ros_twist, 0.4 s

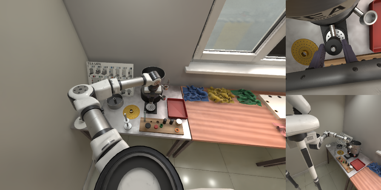R 753 -114 155, 23 -3 -97, -14 -99 0, 39. Base. Camera 248 -6 743, 67 -5 -74, -8 -100 0

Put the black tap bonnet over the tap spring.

twist: {linear: {x: 0.000, y: 0.000, z: -0.001}, angular: {x: 0.00, y: 0.00, z: -1.93}}
gripper: {position: 0.035}
cmd_vel: {linear: {x: 0.000, y: 0.000}, angular: {z: 0.000}}
